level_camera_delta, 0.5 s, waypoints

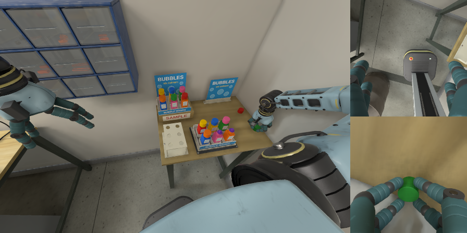R 476 549 396, 25 97 4, -56 11 82, 14, tips 19 -15 131, 19 15 131, -19 14 131, -19 -15 131. L -306 261 181, 0 100 0, 89 0 46, 112, tips 19 66 131, 19 -66 131, -19 -66 131, -19 66 131. Base. Camera 577, 0 76 65, 100 0 0

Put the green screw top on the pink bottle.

R500500500500500500486t500509496i500485494m500486494r500514494 L500500500500500500500 B500500500
